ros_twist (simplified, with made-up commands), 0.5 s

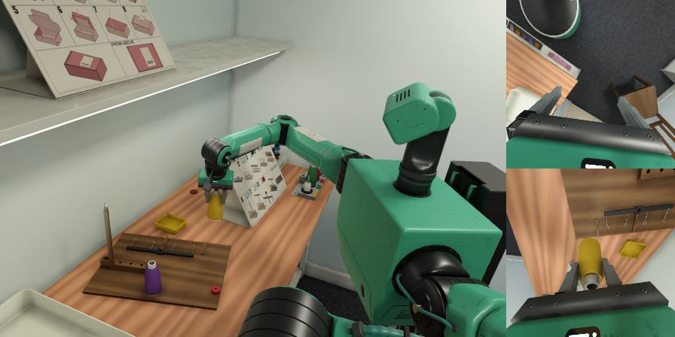R 483 -396 237, -2 -27 -96, 100 -9 0, 43. L 433 488 427, 0 0 -100, 0 100 0, 110. Base. Camera 491 679 881, -11 -89 -43, -99 8 8

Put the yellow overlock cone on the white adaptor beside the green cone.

right_twist: {linear: {x: -0.168, y: -0.174, z: -0.004}, angular: {x: 0.00, y: 0.01, z: -0.39}}
right_gripper: {position: 0.038}
left_twist: {linear: {x: 0.000, y: -0.001, z: 0.000}, angular: {x: 0.00, y: 0.00, z: 0.00}}
left_gripper: {position: 0.110}
cmd_vel: {linear: {x: 0.000, y: 0.000}, angular: {z: 0.000}}
